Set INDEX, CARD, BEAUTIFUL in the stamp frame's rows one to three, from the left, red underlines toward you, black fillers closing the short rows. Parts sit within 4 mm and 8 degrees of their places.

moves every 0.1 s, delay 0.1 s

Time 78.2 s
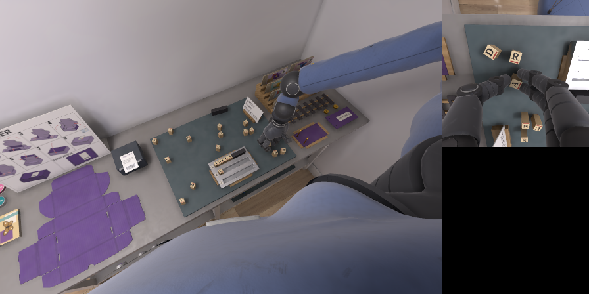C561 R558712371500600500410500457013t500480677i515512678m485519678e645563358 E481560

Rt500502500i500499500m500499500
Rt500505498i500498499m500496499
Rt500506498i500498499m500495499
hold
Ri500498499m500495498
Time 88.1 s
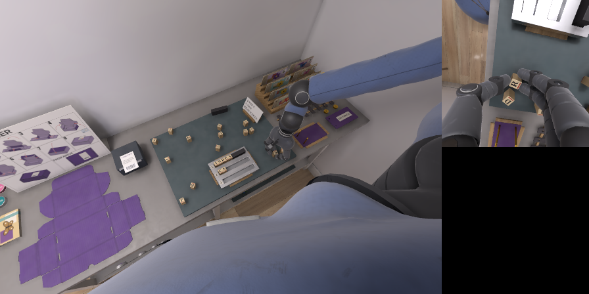C561 R563712360500600500441500581013t500479677i515513678m485518678e652565351 E481560

Rt500502500i500499500
Rt500505498i500499499m500497499
R499497498t500506498i500499498m500496499
R498493498500498500500t500506498i500498499m500495499
R496488498500494500500m500494498
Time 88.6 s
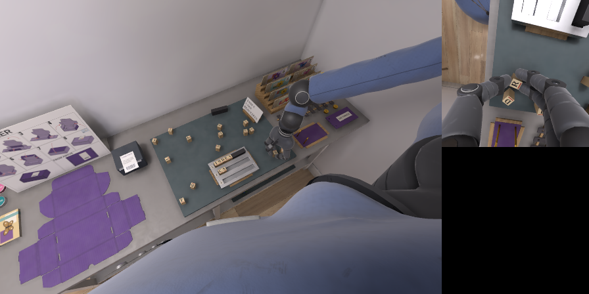C561 R563712359500600500441500581009t500481676i515509677m485518678e653565350 E481560

R491478496500485500500t500503499
R486470494500476499500
R482473493500469499500
R479482492500465500500e488492513
R478490492500462500500
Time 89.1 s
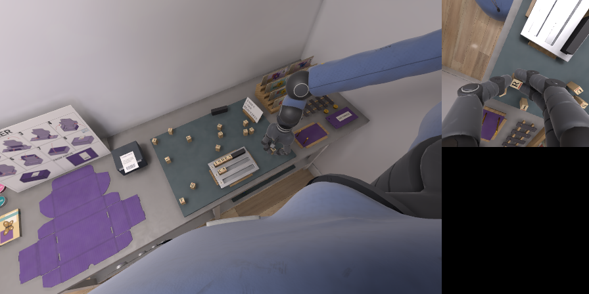C561 R557701358500600500417500556008t500482676i515507677m485518678e651561353 E481560

R477496493500462500500
R478499493500462500500
R478499492500462500500e482501516
R478498491500462500500e479501516
R478498491500462500500e481501515
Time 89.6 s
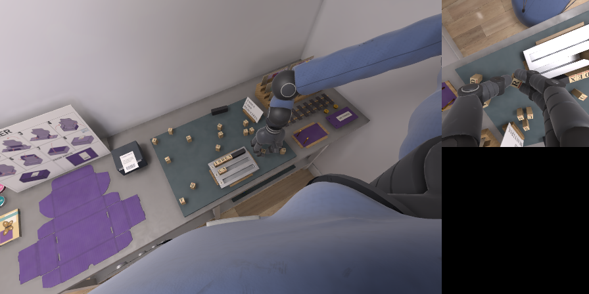C561 R546699354499600500401499488008t500482676i515507677m485518678e641561362 E481560

R478499491500462500500e481501515
R478499492501462500500e479503514
R478498492501462500500e479502514
R478498492500462500500e480500514
R478499492500462500500e481501513
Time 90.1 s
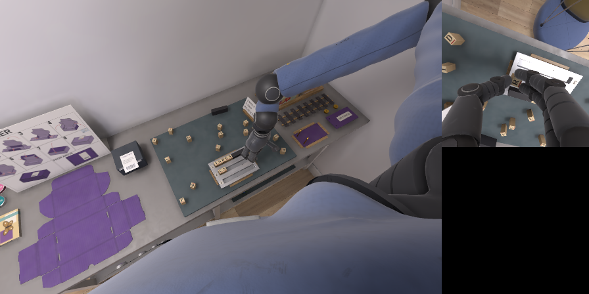C561 R534698350499600500433500425008t500482676i515507677m485518678e628561372 E481560

R478499491501462501500e479501511
R478499491501462501500
R478498492501463500500
R478498491501462500500
R478499491500462500500e475500511
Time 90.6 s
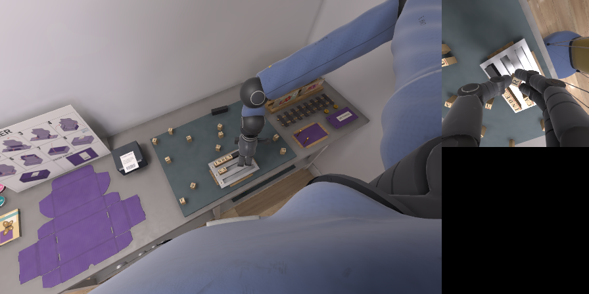C561 R523699346498600500499500400008t500482676i515507677m485518678e614562380 E481560

R478501492500462500500e474499511
R478503492501463500500
R481509492501466500500
R484515493501472500500
R489514496501482501500
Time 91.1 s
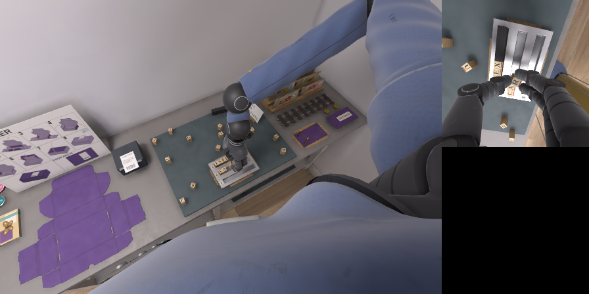C561 R512701342498600500563501422008t500482676i515507677m485518678e598564386 E481560

R495509498500491501500
R499504498500496500500
hold
hold
hold
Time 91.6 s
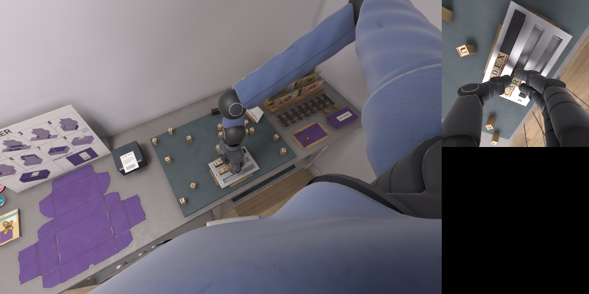C561 R509706342498600500576502435008t500482676i515507677m485518678e594568387 E481560

R497498499500499496500
R494498499500498489500e457503511
R492499500500498486500e445502513
R494501500500498490500
R497503499m500493498
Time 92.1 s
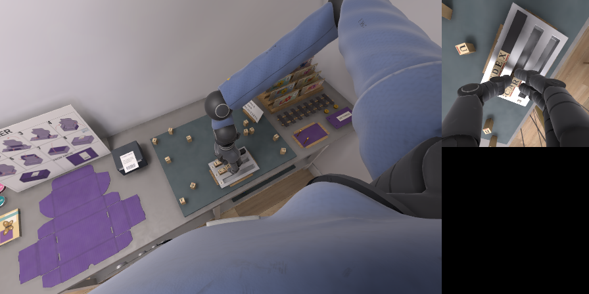C561 R508706342510600500577492437008t500482676i515507677m485518678e579568391 E481560

R500504497501500499500
R500503498
R499501499
hold
hold
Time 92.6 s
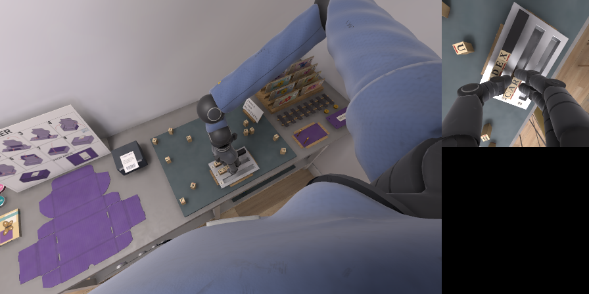C561 R507708342513599500577490438008t500482676i515507677m485517678e574569391 E481560

hold
hold
Rt500502500m500495498
Rt500501500m500498499
Rt500499500i500501500m500501500
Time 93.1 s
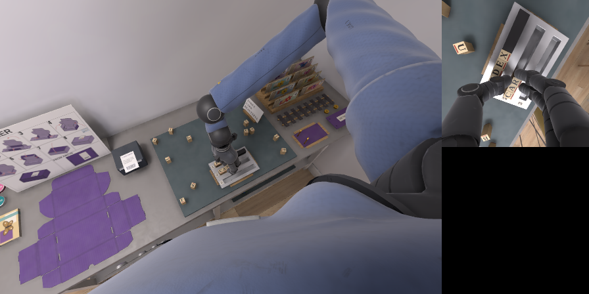C561 R507708342513599500577490438008t500482676i515507677m485517678e574569391 E481560

Rt500498499i500503500m500503500
Rt500497499i500504500m500503500
Rt500496500i500505500m500504500
Ri500504500m500502500
Ri500503500
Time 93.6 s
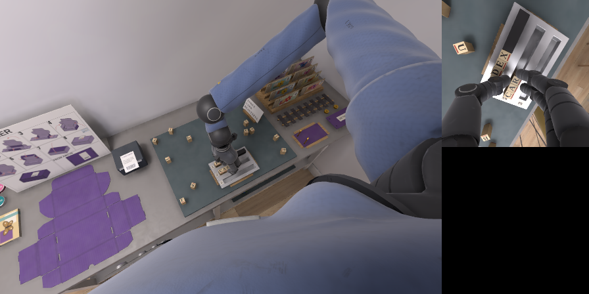C561 R507708342513599501577490438015t500479676i515511677m485521678e574569391 E481560

Rt500497500
Rt500497501
R500497499t500496501
R502493499500502500500
R505488501501506500500t500495501i500507501m500501500
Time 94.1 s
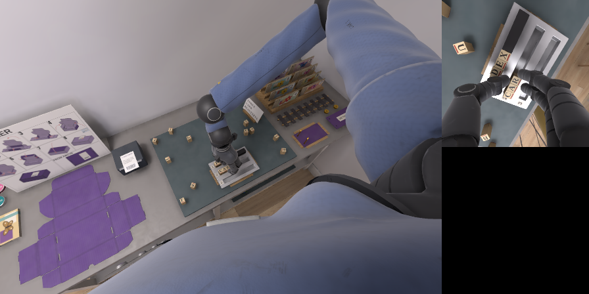C561 R507707342513599501577490438018t500477676i515514677m485522678e575569391 E481560

R515483504502514501500t500499500i500508501
R525479506503523502500t500502500i500507501
R534485509503530502500
R539493511503535502500i500502500e563493481
R540498512504537502500e564494478
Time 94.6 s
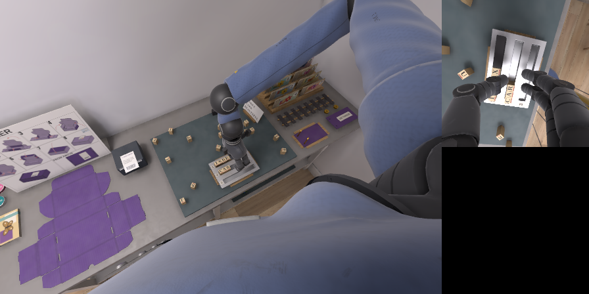C561 R520699346511599500548495412024t500476677i515521678m485522678e599563386 E481560

R540499512504537502500e564495474
R539499511503537502500e562497470
R540499511503537502500e561496467
R540498511503536503500e559493463
R540499511502537503500
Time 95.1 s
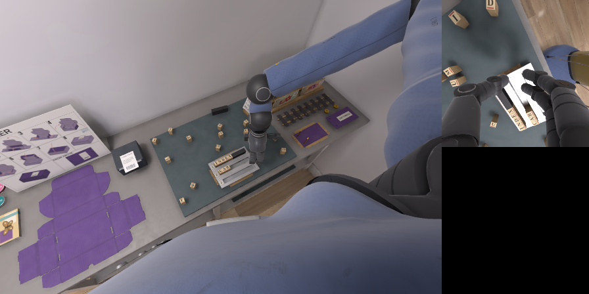C561 R539699352507600500487501401024t500476677i515522678m485523678e624561374 E481560

R540499511502537502500
R541499512502537502500
R539498512502537502500
R539499511501536502500e540494459
R535501510501532502500
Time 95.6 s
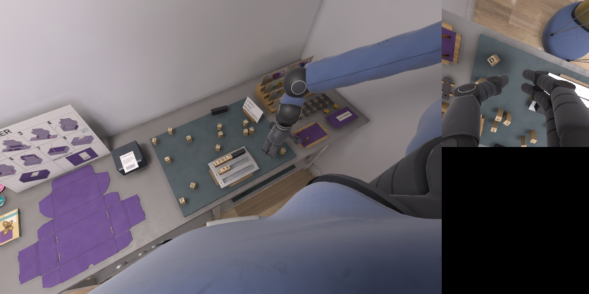C561 R561699359502600500426502433024t500476677i515522678m485523678e651559352 E481560

R529503508501527502500
R519504504500518501500
R509505502500509500500
R502503501
hold
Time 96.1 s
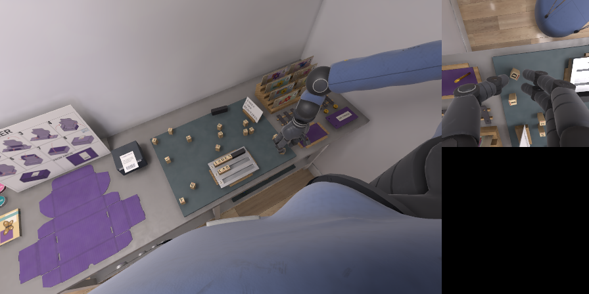C561 R574702363500600500405500470024t500476677i515522678m485523678e662558340 E481560

hold
hold
hold
R499502498500501500500
R499507497
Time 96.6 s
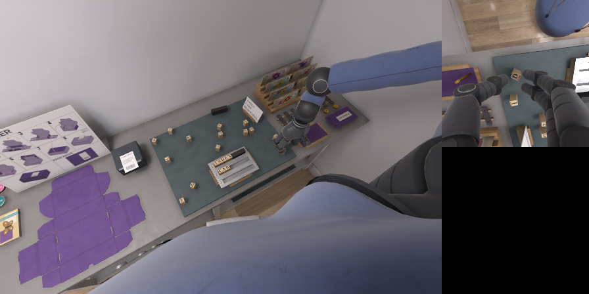C561 R574702363500600500405500470024t500476677i515522678m485523678e662558340 E481560

R499512497
R499515498t500505500i500496500m500495500
R499515499i500495500m500494500
R499512499t500505500m500494500
R499508498t500505500i500495500m500494500
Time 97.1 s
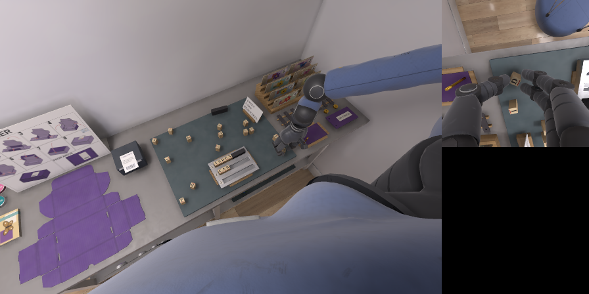C561 R574709363500600499404500470017t500480677i515520678m485519678e660561342 E481560

R500503499t500501500i500495500m500499500e501499500
Ri500495500m500499499e501497500
R499499499i500495500
Rt500500499i500495500
Ri500495500
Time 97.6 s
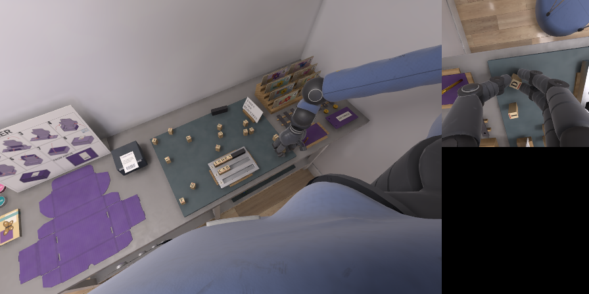C561 R574712363500600500404500471012t500481677i515513678m485518679e659561343 E481560

Rt500502500i500499500
Rt500505499i500499499m500497499
R499497499t500507498i500498498m500495498
R497493498500497500500t500505498
R493488497500493500500t500505498m500494498
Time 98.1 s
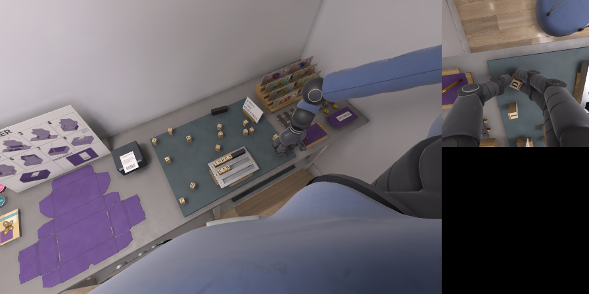C561 R574712363500600500404500471008t500482677i515509677m485518678e659561343 E481560

R483478494500484500500
R473470491500474500500t500504499
R464473489500466500500e481494521
R459481487500461500500e472496529
R456490486500458499500
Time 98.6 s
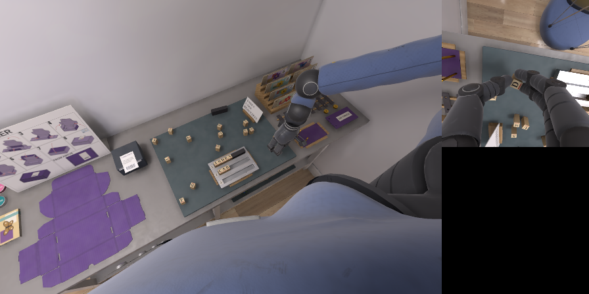C561 R561700359499600500427499432007t500483677i515507676m485518678e651558352 E481560

R457496486500458500500
R457498486500458500500e462505532
R457499486500458500500e459503533
R457499486499458500500e455505531
R457499486499458500500e456504529
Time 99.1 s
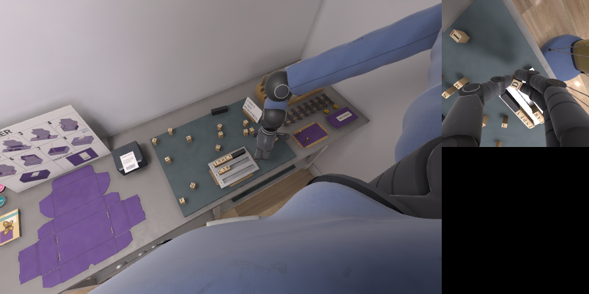C561 R541699352500600500490500401007t500483677i515507676m485518678e633560368 E481560

R457500486500458501500e454506525
R457502486500458501500e452507523
R462509487500463500500e456511520
R469515490500469500500e464512515
R480514493500480501500
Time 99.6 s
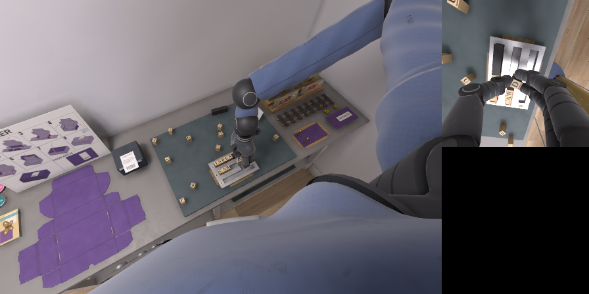C561 R519701346500600499561499421007t500483677i515507676m485518678e606563383 E481560

R490508496500490501500
R497503497
hold
hold
R498500499500499500500
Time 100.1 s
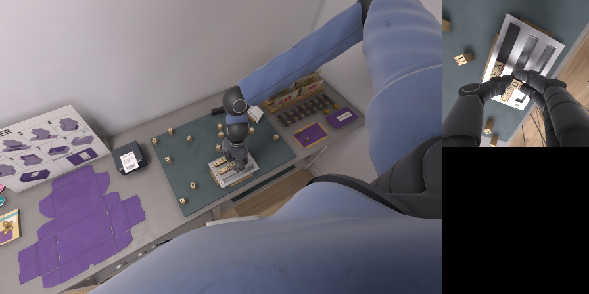C561 R513705344500600499576500435007t500483677i515507676m485518678e599567385 E481560

R497502499499498499500
R496503500498497499500
R497504500
R498504499
R499504498
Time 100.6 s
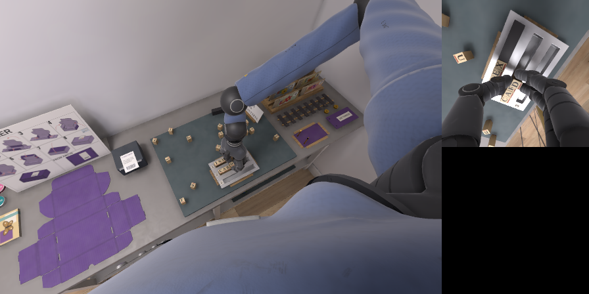C561 R512707344500600497578498438007t500483677i515507676m485518678e597568386 E481560

R499504499
R499502499
hold
R499499498
hold
R499499499
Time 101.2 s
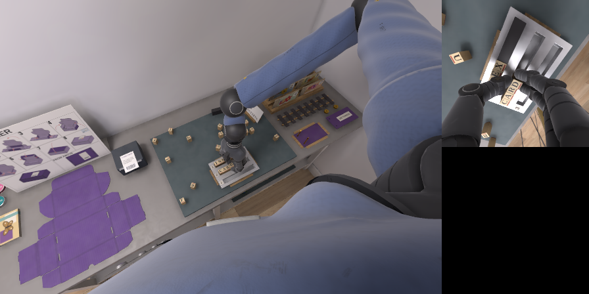C561 R512709344500600497578498437007t500483677i515507676m485518678e597569386 E481560

hold
Rt500502499m500496499
Rt500501500m500499500
Rt500499500i500502500m500501500
Rt500497500i500503500m500503500
Rt500496499i500505500m500504499
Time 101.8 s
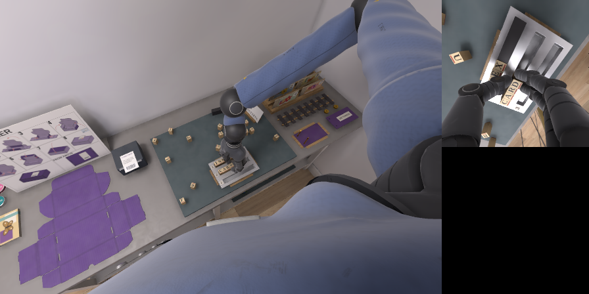C561 R512709344500600497578498437009t500482677i515508676m485519679e597569386 E481560

Rt500495500i500505500m500504499
Rt500495500m500502500
Rt500496501m500499500
Rt500496501
R499498499t500495501
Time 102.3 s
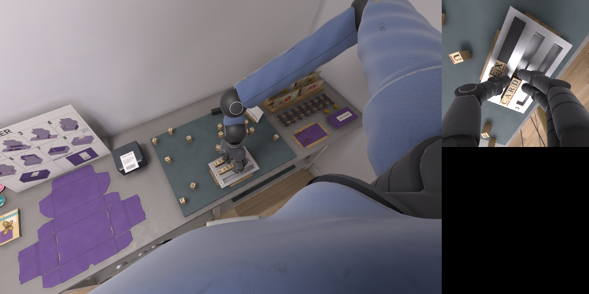C561 R512709344500600497578498438017t500479676i515513676m485523678e597569386 E481560

R499495499
R499491499
R499485501t500493501i500508501m500503500
R498477504500501499500t500493501i500509501
R497477512500503499500t500499500i500508501m500502500
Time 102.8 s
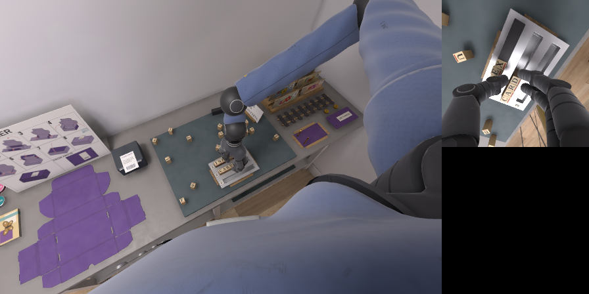C561 R512706344500600497578498438022t500474677i515515676m485522678e597567386 E481560

R495485526500505500500t500503500i500505501e506483499
R493493539500507500500
R491497549501509500500
R490499553501511500500
R489499556501511500500e496495501
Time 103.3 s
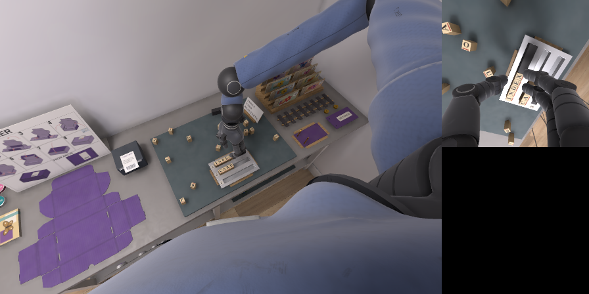C561 R509699361500600497571498430027t500474677i515524678m485524678e599560386 E481560

R489498556501511500500e494495502
R489498556502511500500e492495503
R490498555502511500500
R490498555502511500500
R490498555501511500500
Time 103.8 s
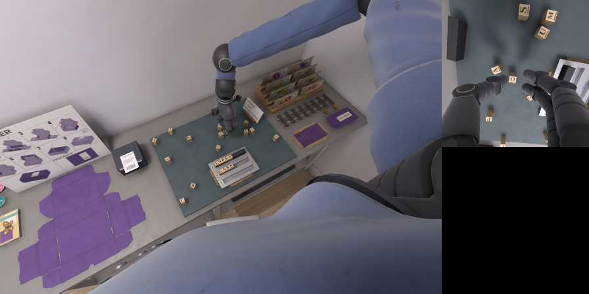C561 R504700392500600498555498416027t500475677i515524678m485524678e595557387 E481560

R489498555501511500500
R490499551502510500500e481503505
R491502545502509500500e480503505
R493504534502507500500
R496506519502504500500
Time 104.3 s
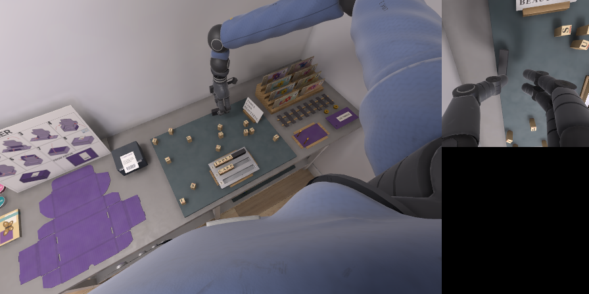C561 R499700421500600499537499407027t500475677i515524678m485524678e586558390 E481560

R498504508501502500500
hold
hold
hold
hold
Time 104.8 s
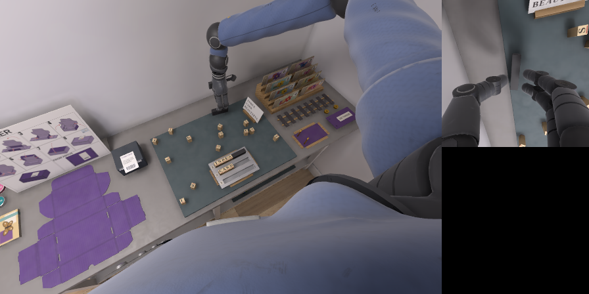C561 R498702427500600499533499406027t500475677i515524678m485524678e583560390 E481560

R499503499
R500508499501501500500
R500513499
R499515499500501500500
R499515499
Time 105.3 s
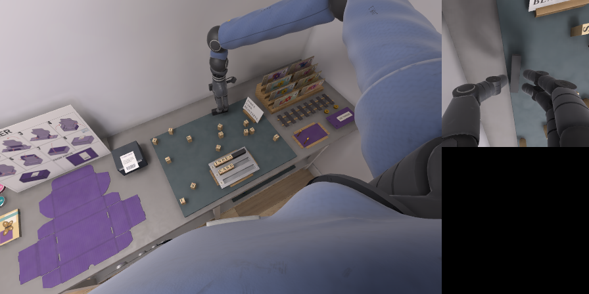C561 R498706427500600500533500405027t500475677i515524678m485524678e582562390 E481560

R499513498t500505500i500496500m500496500
R500507499m500495500
R500503498t500505500i500495500m500495500
Rt500505500i500495500m500495500
R499499498t500501500i500495500m500495500
